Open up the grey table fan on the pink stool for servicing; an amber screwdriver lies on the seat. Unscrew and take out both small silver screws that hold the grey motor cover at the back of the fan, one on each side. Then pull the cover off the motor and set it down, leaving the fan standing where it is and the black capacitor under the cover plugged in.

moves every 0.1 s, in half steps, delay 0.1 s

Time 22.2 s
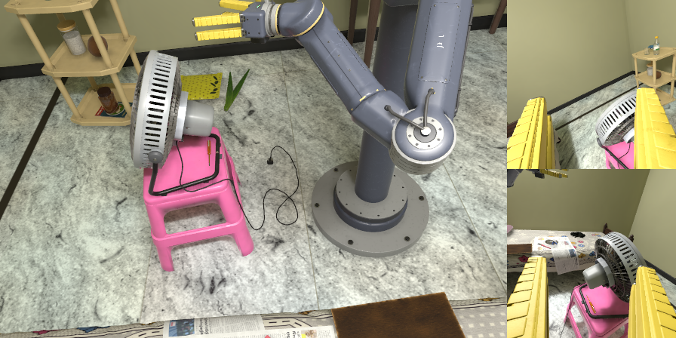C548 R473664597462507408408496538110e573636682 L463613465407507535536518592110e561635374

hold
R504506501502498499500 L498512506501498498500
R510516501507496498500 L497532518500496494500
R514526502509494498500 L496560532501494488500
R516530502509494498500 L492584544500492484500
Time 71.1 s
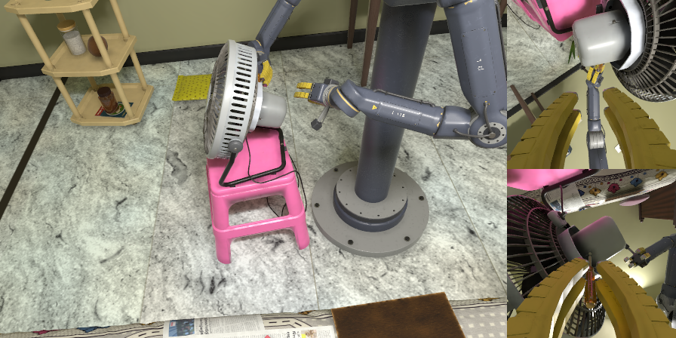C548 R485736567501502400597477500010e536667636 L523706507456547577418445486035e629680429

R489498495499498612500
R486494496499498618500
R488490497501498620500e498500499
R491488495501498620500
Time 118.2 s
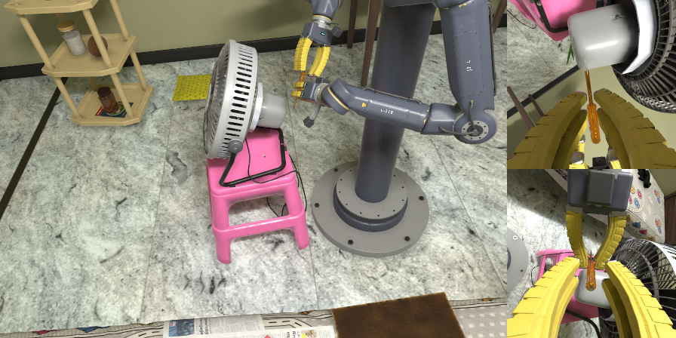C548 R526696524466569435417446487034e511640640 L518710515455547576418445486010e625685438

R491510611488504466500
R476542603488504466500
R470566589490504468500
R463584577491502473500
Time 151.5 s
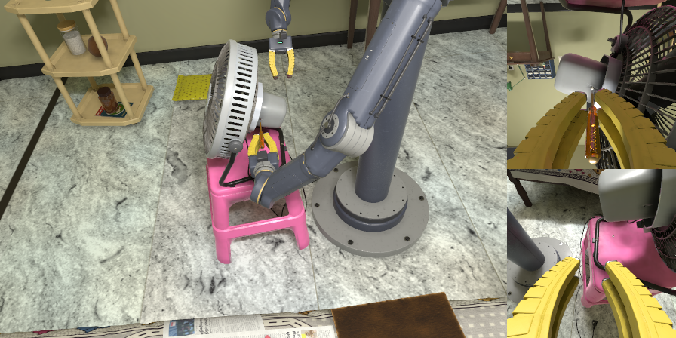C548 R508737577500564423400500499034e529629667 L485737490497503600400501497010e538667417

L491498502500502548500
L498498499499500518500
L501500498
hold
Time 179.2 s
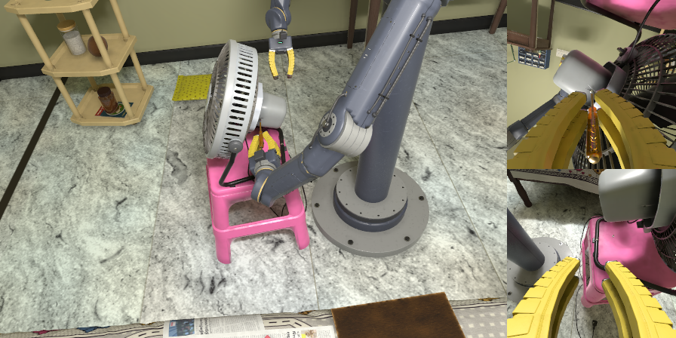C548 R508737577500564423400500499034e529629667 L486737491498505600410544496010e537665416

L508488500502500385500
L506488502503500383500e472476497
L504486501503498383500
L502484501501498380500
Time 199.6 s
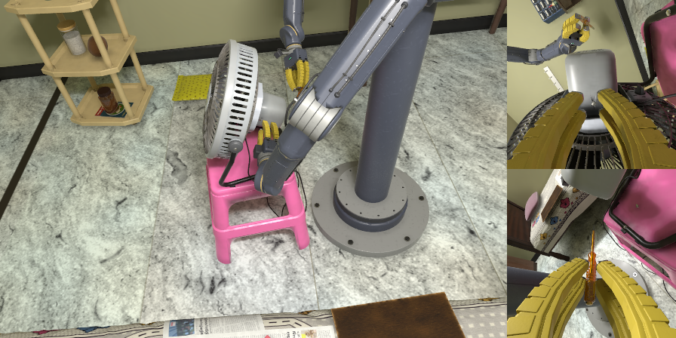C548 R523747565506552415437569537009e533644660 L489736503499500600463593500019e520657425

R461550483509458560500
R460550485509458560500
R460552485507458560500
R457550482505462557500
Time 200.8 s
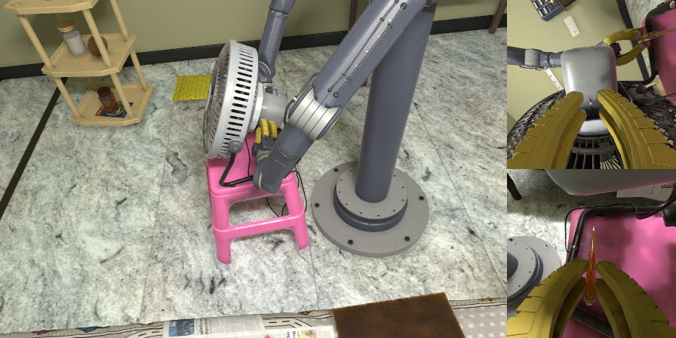C548 R491776542506564423400500492009e522665618 L488736505498500600463593500019e520658426

R500534492
R501522498
R499510502
R502504501
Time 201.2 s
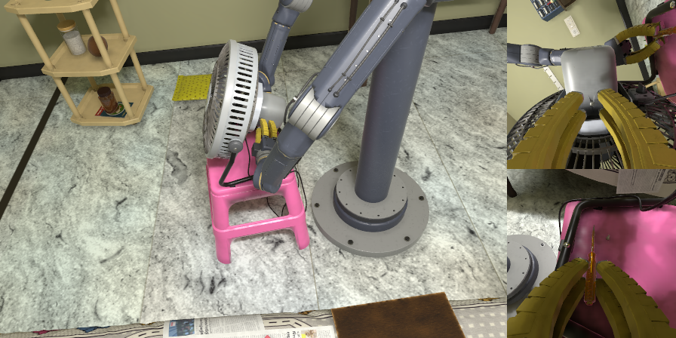C548 R490783540505564423400500493009e526671606 L488736505498500600463593500019e520658426

hold
hold
R499502502
R498504501500500500516
hold
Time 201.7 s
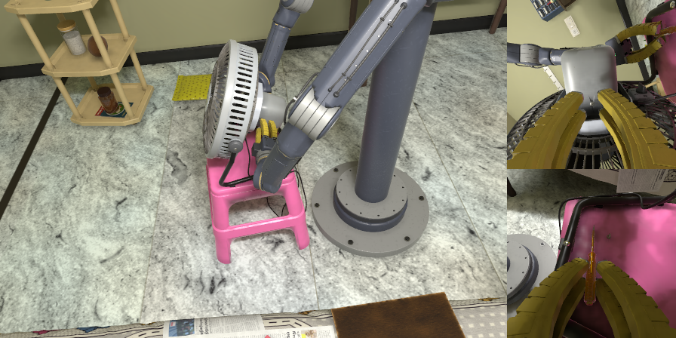C548 R490784540505564423400500493009e526672606 L488736505498500600463593500019e520658426

hold
hold
hold
hold
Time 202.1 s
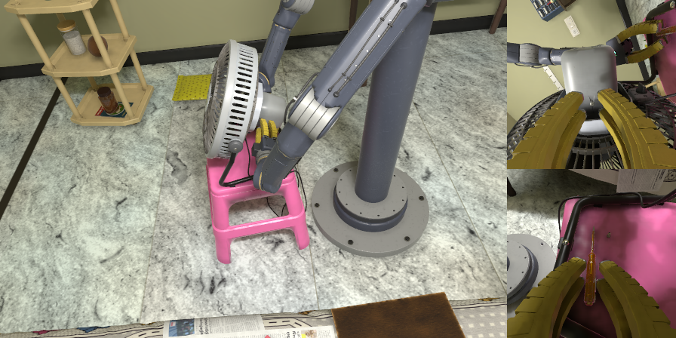C548 R490784540505564423400500493022e526672605 L488736505498500600463593500019e520658426

hold
hold
hold
R502500501
R502494501
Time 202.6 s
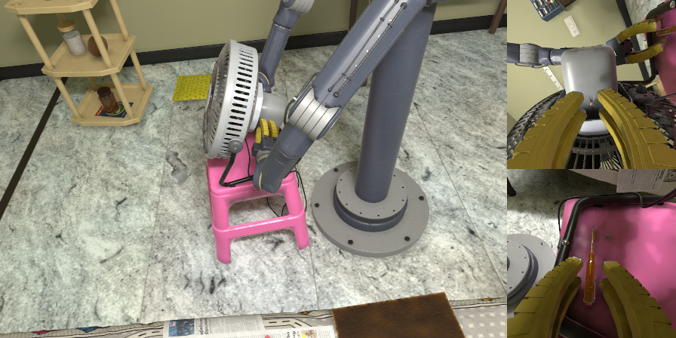C548 R490784540505564423400500493026e526672605 L488736505498500600463593500019e520658426

R500476506
R500454515
R517436529
R537426541
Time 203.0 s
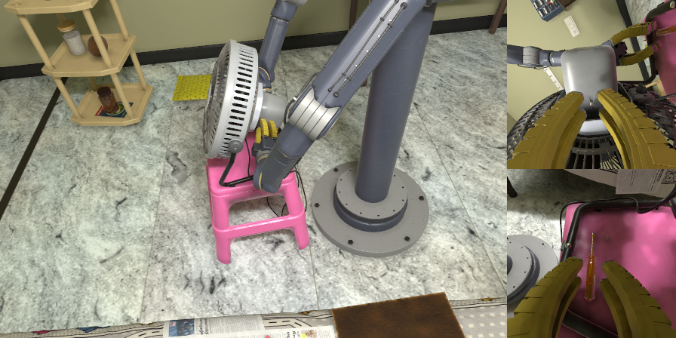C548 R490778542505564424400500493026e524668613 L488736505498500600463593500019e520658426

R556424552
R565428557497500497495
R562442539487512486500
R550456515474526474490e563508560
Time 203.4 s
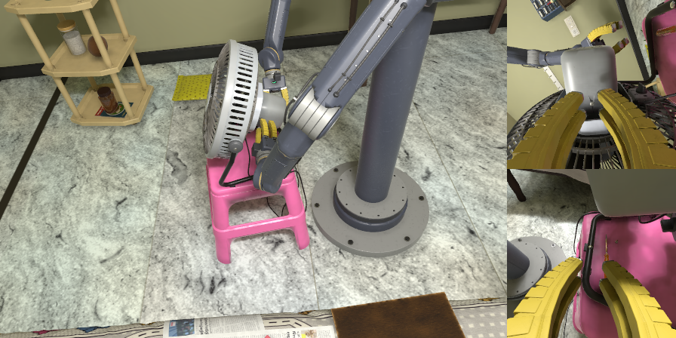C548 R502763552505564423400501495026e524656638 L488736505498500600463593500019e520658426

R538468491460540464500e582540532
R530474481451548458485
R525478478450552455500
R523478477450552455496
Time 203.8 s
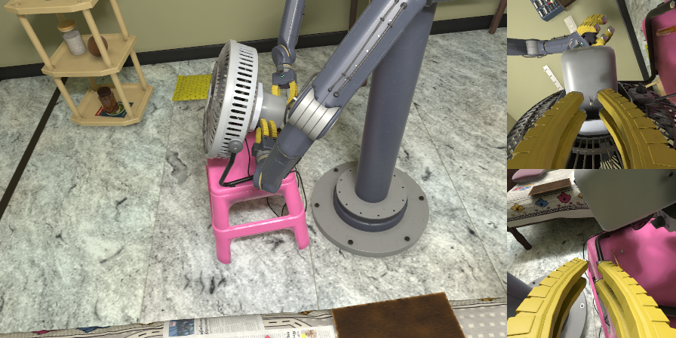C548 R509756551494541409406528519011e539661647 L488736505498500600463593500019e520658426

R523478477450554455500
R523478475450554455493
R523480475450554455500
R518480472450554455500e595550463
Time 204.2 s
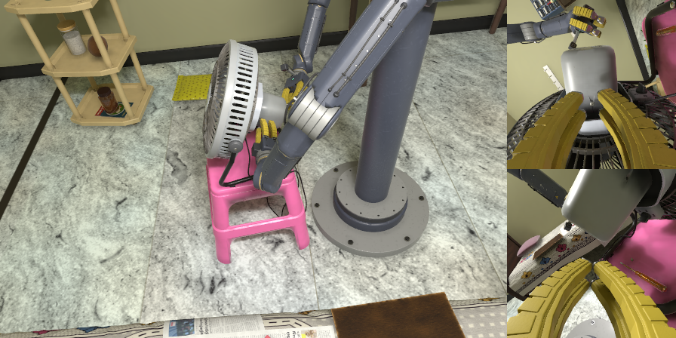C548 R514751546468514406431564533000e559672645 L488736505498500600463593500019e520658426

R507486460450554455500e587550445
R493492442452554456500e580554424
R483498433458548462500e565550414
R476500434467538470500
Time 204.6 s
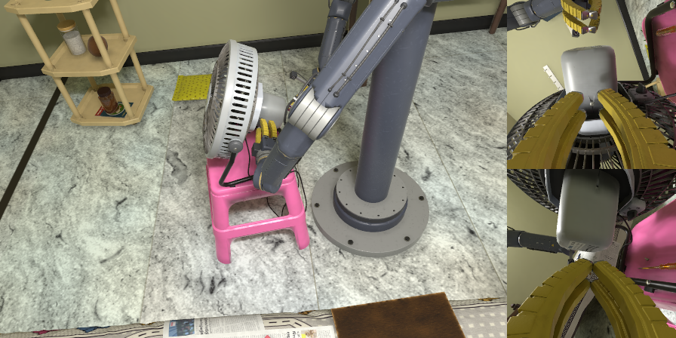C548 R514749536438499421467591525000e576682635 L488736505498500600463593500019e520658426

R477502448480524482500
R481504462
R491504481
hold
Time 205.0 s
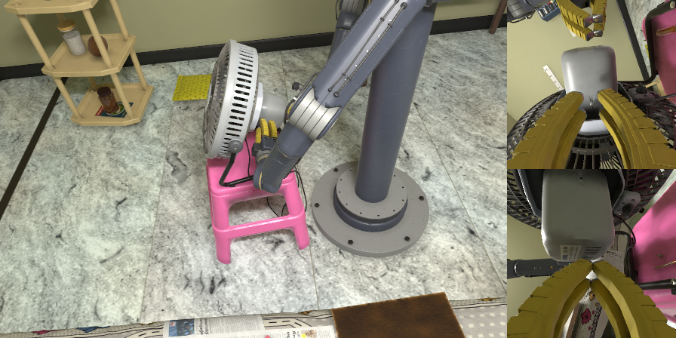C548 R510749527428497431480596517000e582689621 L488736505498500600463593500019e520658426

hold
hold
R496500499
R492498500
R492498500
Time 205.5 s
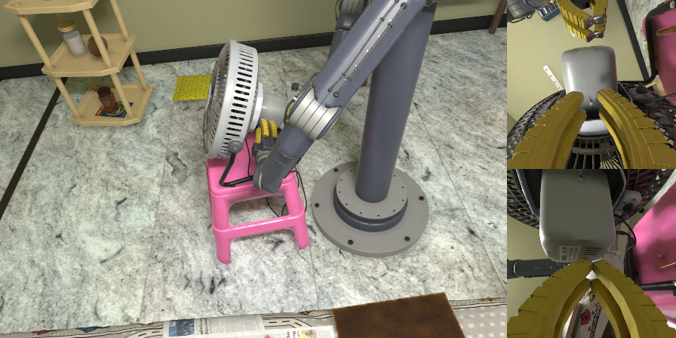C548 R509749526428498431480596518000e581689620 L488736505498500600463593500019e520658426

R494498500
hold
R496498499
hold
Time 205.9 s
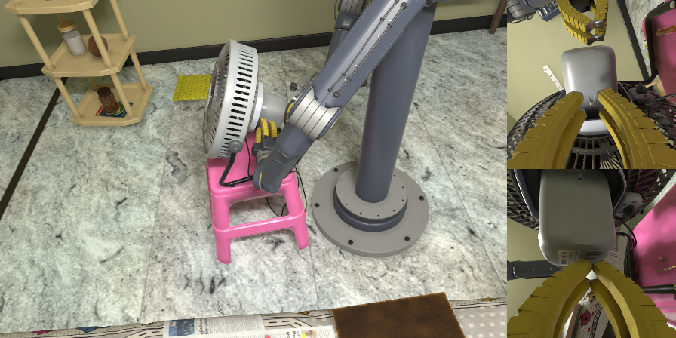C548 R508749526428498431480596518000e580689620 L488736505498500600463593500019e520658426

hold
hold
R500500500 L501502511501496511496
R498500501 L503504521502492523500
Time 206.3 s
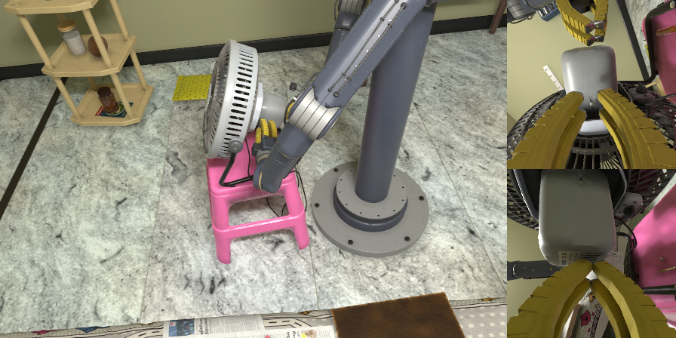C548 R508748526428498431480596518000e580689620 L488736505498500600462593500019e520658426

R496498501 L501506527502494530500
L500504523501496527500
L497502520501498521500
L500502515500500515500
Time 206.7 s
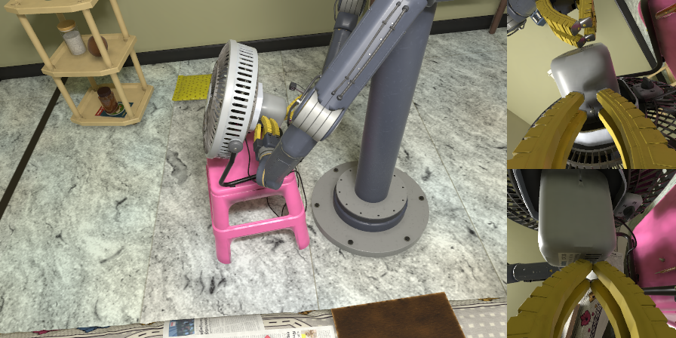C548 R508748526428498431480596518000e580689620 L488737510495497600445584499016e523661428

L499502512
L500502508
hold
L499500504
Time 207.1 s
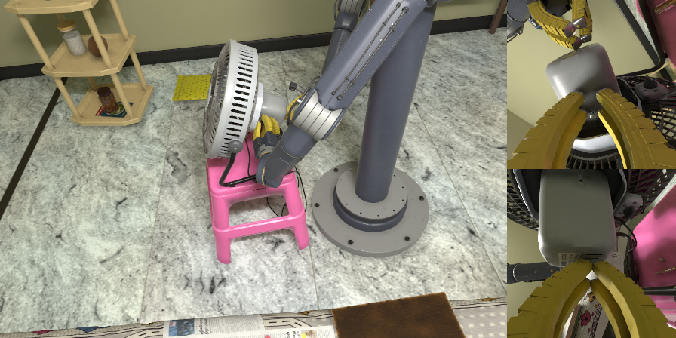C548 R508748526428498431480596518000e580689620 L488737512495497600441581500016e523662430

hold
hold
L499498502500500500492
L499498502500500500492
L499500502500500500492
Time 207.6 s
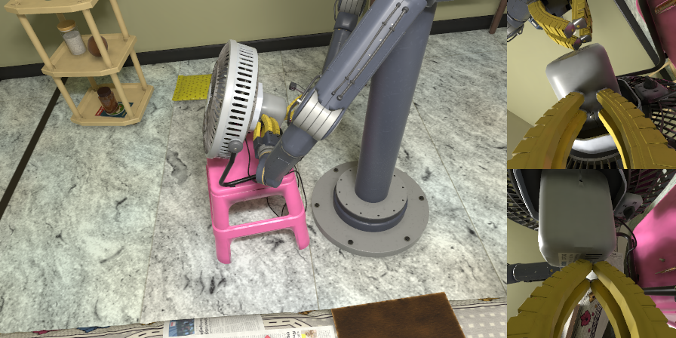C548 R508748526428498431480596518000e580689620 L488737512495497600441581500016e523662430

L499500502
L499500502500500500493
L500500500500500500497
L500500500
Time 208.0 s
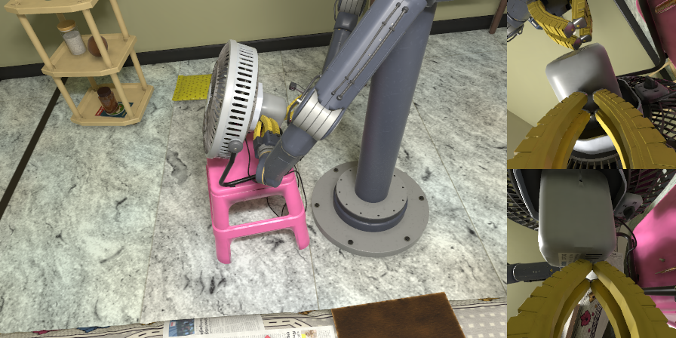C548 R508748526428498431480596518000e580689620 L488737512495497600441581500007e523662430

hold
hold
hold
L502498501501500490500
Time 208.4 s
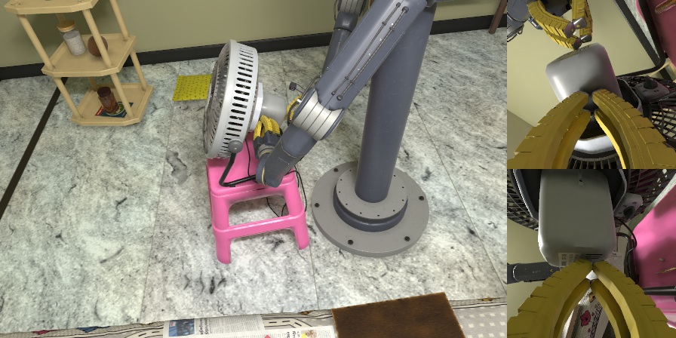C548 R508748526428498431480596518000e580689620 L488737512495497600441581500005e523662430

L502496501499500479500
L502496501500500471500
L502496501501500465500e486486496
L502494499500500461500
